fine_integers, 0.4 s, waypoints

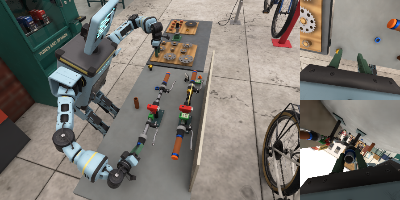R 549 -411 131, 19 97 -18, -71 1 -71, 33. L 431 377 221, 0 -1 -100, 1 -100 1, 46. Base. Camera 801 -831 987, -25 65 -72, 95 30 -6
54868,-41118,13078,-15669,8189,4199,3283,43065,37730,22087,31356,169,68,4624,0,0,0

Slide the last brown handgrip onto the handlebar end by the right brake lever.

54820,-41072,13174,-15668,8185,4199,4883,43037,37757,22084,31353,168,71,4624,0,9,2
